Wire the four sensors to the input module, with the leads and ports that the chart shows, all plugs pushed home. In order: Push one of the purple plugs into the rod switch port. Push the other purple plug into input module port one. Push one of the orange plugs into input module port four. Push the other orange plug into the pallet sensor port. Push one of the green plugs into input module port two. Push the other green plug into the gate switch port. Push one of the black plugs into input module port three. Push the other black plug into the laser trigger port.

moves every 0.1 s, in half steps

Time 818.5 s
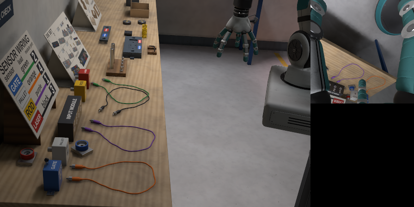C527 R593645656500600500470500405158t500410647i585472647m553573647r447573647l415472647e617520579

R502498499
B502498500
B508493500
B515486500
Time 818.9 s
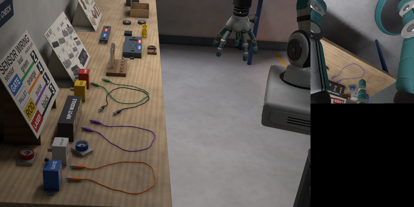C527 R592645657500600500470500405158t500410647i585472647m553573647r447573647l415472647e617520581

B523478500
B530471500
B537466500
R497502503 B542462500
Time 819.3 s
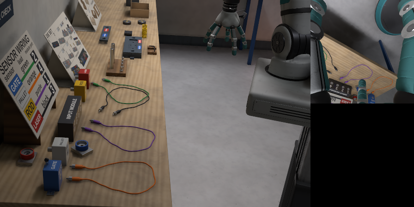C527 R583645674500600500470500405158t500410647i585472647m553573647r447573647l415472647e608520595

B546458500
B548455500
B549453500
B550453500
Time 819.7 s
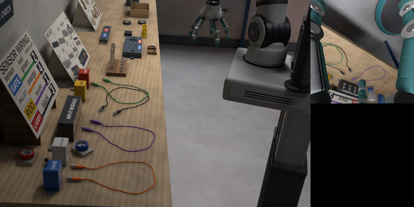C527 R569645699500600500470500405158t500410647i585472647m553573647r447573647l415472647e595520619

B549454500
B547457500
B543460500
B539464500
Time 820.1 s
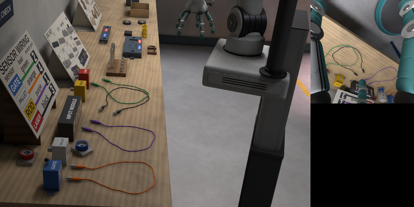C527 R555645723500600500470500405158t500410647i585472647m553573647r447573647l415472647e581520643

B533469501
B527475500
B519482500
B511490500
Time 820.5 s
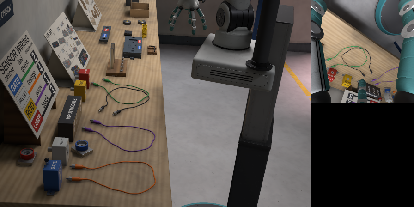C527 R548645735500600500470500405158t500410647i585472647m553573647r447573647l415472647e573520657

hold
hold
hold
hold
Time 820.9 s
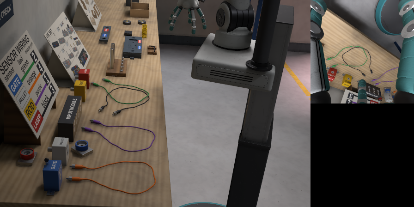C527 R548645735500600500470500405158t500410647i585472647m553573647r447573647l415472647e572520658

hold
hold
hold
hold
R501500497
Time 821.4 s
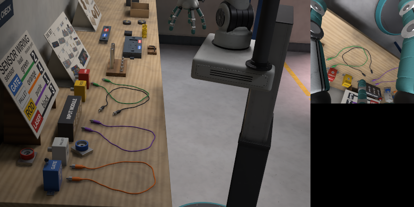C527 R548645735500600500470500405158t500410647i585472647m553573647r447573647l415472647e572520658

R502510499e500512500
R502526499e500528500
R502540499e500540500
R499550498e498544505
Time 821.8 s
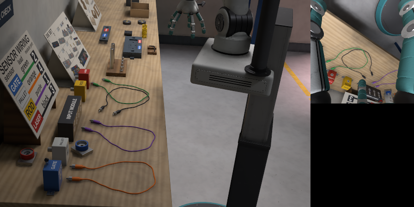C527 R548652735500600500470500405158t500410647i585472647m553573647r447573647l415472647e572525659

R499550498e498544505
R500544500e499542503
R502540499e500542500
R502538499e501542497
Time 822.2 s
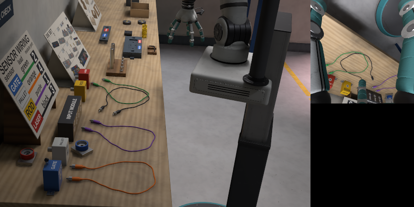C527 R548662735500600500470500405158t500410647i585472647m553573647r447573647l415472647e572534660

R501540497e501542497
R501536497e500540496
R502524499e501534493
R500506500
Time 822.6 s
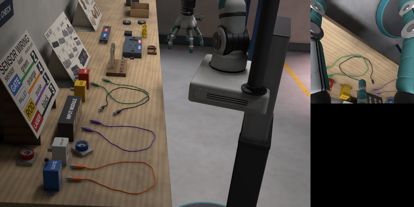C527 R548669735500600500470500405158t500410647i585472647m553573647r447573647l415472647e572543659

hold
hold
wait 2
Ri501500500l499500500
Ri507498497l493498497
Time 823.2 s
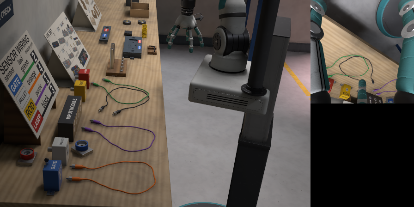C527 R548668735500600500470500405158t500410647i586472647m553573647r447573647l414472647e572543658

Ri514496493l486496493
Ri523493485l477493485
hold
Ri512496491l488496491
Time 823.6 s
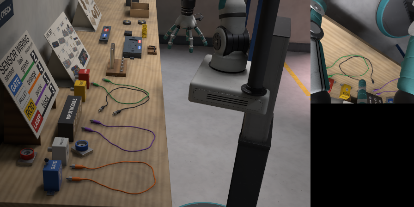C527 R548668735500600500470500405158t500410647i606466635m553573647r447573647l394466635e572543658

Ri507497494l493497494
hold
hold
R494504492t500503500m498498500r502498500
